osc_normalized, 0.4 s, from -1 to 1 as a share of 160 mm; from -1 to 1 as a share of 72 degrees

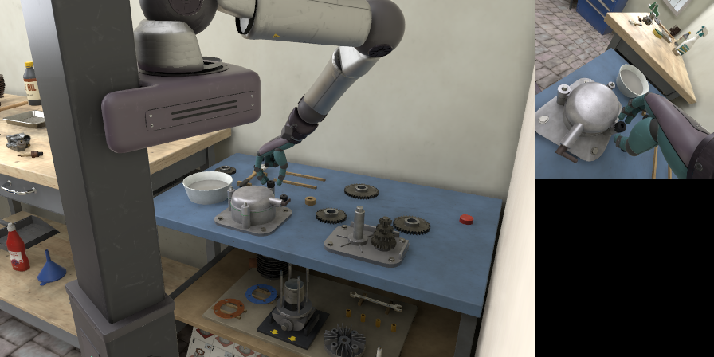R 444 234 91, 2 -1 -100, -39 92 -1, 27, tips 15 26 124, 24 67 125, 6 68 125, -10 40 66, -21 39 60. Base. Camera -314 -638 572, 60 70 -38, 76 -65 -1

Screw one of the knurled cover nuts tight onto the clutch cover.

[0.002, 0.007, -0.005, -0.007, 0.002, 0.571, 0.44, 0.000, 0.000, 0.000, 0.000, 0.000, 0.000, 0.000, 0.000, 0.000, 0.000, 0.000, 0.000, 0.000, 0.000, 0.000, 0.000, 0.000, 0.000]
